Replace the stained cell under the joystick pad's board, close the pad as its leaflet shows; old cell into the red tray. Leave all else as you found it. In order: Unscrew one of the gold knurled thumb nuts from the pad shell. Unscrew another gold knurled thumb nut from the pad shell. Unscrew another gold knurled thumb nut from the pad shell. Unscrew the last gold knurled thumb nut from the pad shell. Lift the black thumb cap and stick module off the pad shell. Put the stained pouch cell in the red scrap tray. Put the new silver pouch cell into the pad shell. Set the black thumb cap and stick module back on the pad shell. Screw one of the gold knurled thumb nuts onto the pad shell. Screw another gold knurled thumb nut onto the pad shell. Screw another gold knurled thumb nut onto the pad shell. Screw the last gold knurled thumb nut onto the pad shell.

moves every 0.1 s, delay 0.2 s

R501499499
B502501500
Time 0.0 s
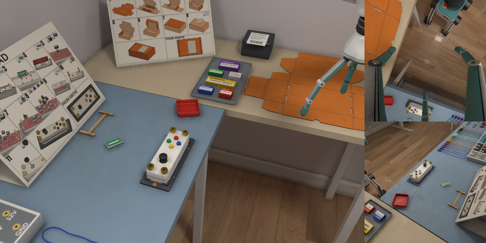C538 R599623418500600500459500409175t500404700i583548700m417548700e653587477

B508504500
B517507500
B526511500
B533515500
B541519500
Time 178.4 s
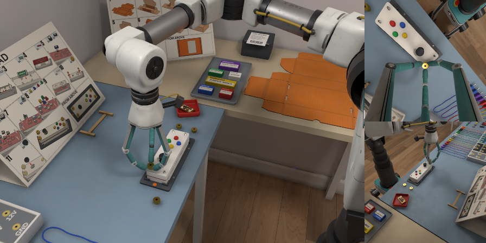C538 R479654401500600500512500401018t500484698i514508699m487508698e533571471

R500498498500414500500t500499501i501501501m498501501
R500499499500414500500t500498501i502501501
R500499499500415501500t500498501m497501501e500504500
R501499499500415501500t500498500i501501500m498501500
R501498499500415500500t500499500i501501500
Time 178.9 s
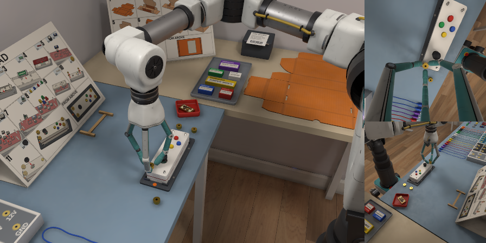C538 R479653401500600500594500467022t500483699i515509700m485508699e533573471

R501499499500415500500
R500499499500414500500
R500499498500414500500
R501499499500414501500
R501498499500415501500e501504502
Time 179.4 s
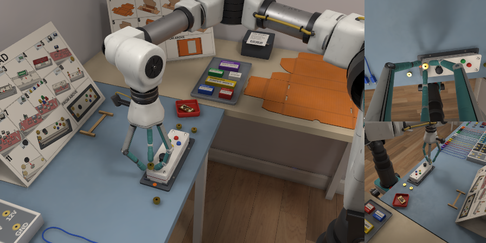C538 R479653401500600500571500571024t500482699i516509700m484509699e533575471

R501499499500415501500t500499501
R501499499500415500500
R500499498500415500500
R500499498500415500500
R500499499500414500500e500502500
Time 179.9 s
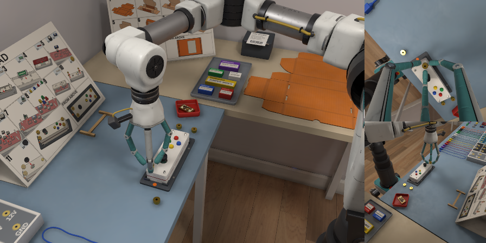C538 R479653401500600500468500595025t500481700i516509700m484509699e533577472

R501499499500414500500
R501500499500414500500
R501501499500419500500t500504500i498498500m502499501
R500502499500439500500t500506500i496497500m503498501
R500502499500463500500t500506499i496497500m504498500
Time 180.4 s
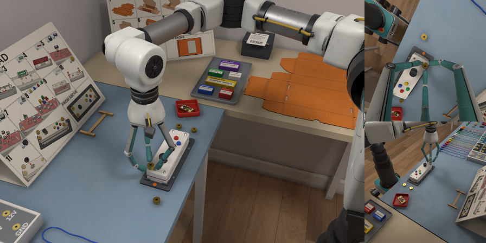C538 R479653401500600500401500512024t500481700i516509700m484509699e533578472

R500501499500482500500t500504500i495498500m505497500
R501501499500497500500t500504498i496498498m505497498
R500500499501522500500t500508497i491495496m509495496
R500500499501548500500m509495496
R500499499501569500500t500508498i491495497m509495497e501497501
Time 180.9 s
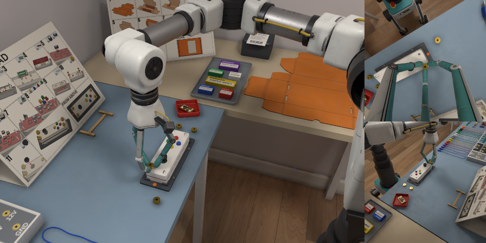C538 R479654401501600500400501490013t500487699i512506699m489507699e533579472

R500499499500579500500t500508498i490497497m508493497
R501499499500583501500t500509498i489497497m509493497
R501499499500585500500t500510497i487496496m510492496
R501499499500586500500t500511496i486495495m512491495
R500500499500586500500e501496501
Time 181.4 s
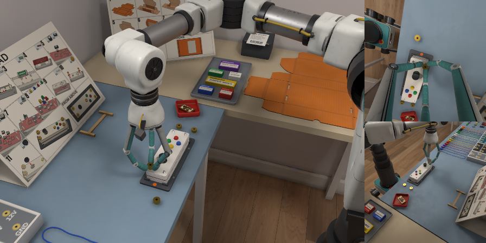C538 R479654401500600500432500573012t500488699i511506699m489507699e533578472

R500500499500586500500m512490495
R501499499501585500500t500510497
R501499499500585500500
R501499499500586500500
R501499499500586500500
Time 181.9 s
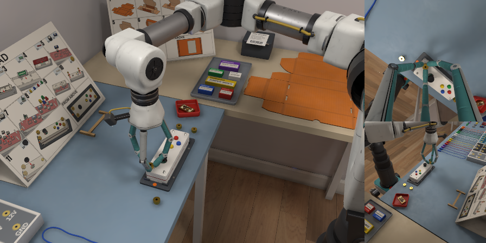C538 R479654401500600500536500593012t500488699i511506699m489507699e533576471

R501499499500586500500
R501500499500586500500e500495499
R501500498500586500500
R501499498500585499500
R501499498500585499500
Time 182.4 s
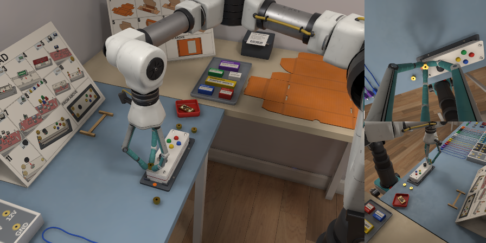C538 R479654401500600500600500508012t500489699i511506699m489507699e533575472

R500499498500585499500
R500500498500586500500i486496495
R500500498500586500500e500496500
R500500498500586500500
R500499498500586500500
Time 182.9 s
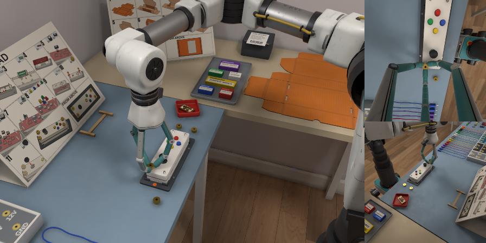C538 R479654401500600500550500414012t500488699i511506699m489507699e533573471

R500499498500582500500t500507498i489497497m509492496
R500499498500561500500t500503499i496499499m503497499
R500499499500537500500t500499500i501500500m500501500
R500499499500517500500t500499500i501501500m499501500
Rt500499500i501502500m498501500
